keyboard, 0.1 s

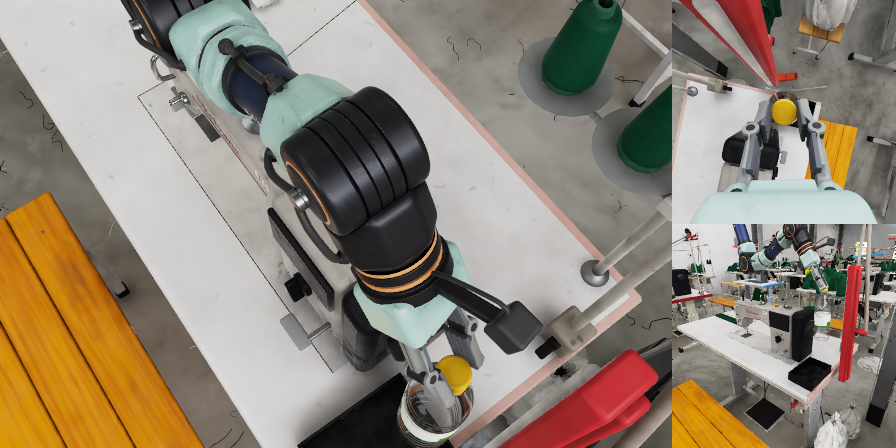R 97 555 99, 37 84 -40, -64 -8 -76, 30. Base. Camera 1705, 0 92 39, 100 0 0

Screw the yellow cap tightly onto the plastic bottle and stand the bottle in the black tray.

> a9 f21 s7 i1 e2 l1 x30
